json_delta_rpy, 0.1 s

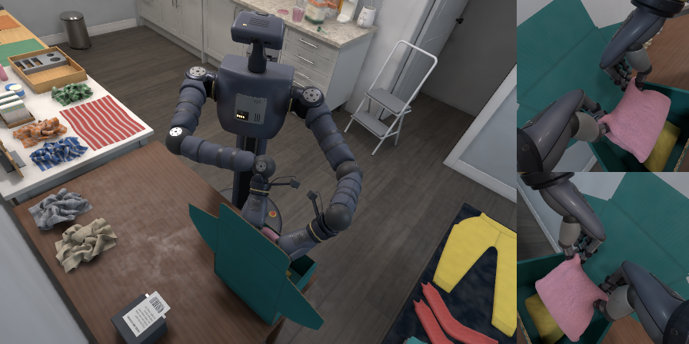R 608 127 227, 12 6 -99, 99 -7 12, 5, tips 15 29 124, 21 50 126, 3 48 126, -13 47 122, -28 49 110. L 657 208 227, 0 -14 -99, -51 85 -12, 3, tips 16 -36 125, 21 -54 127, 4 -54 125, -13 -49 122, -27 -49 109. Base. Camera 1152 131 1057, -70 -4 -71, -17 98 11

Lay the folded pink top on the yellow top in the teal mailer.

{"right": {"position": {"x": -0.3, "y": 0.4, "z": -1.2}, "rotation": {"roll": 0.2, "pitch": -0.1, "yaw": -0.2}, "grip": 0.00}, "left": {"position": {"x": 0.1, "y": -0.1, "z": -0.9}, "grip": 0.00}}
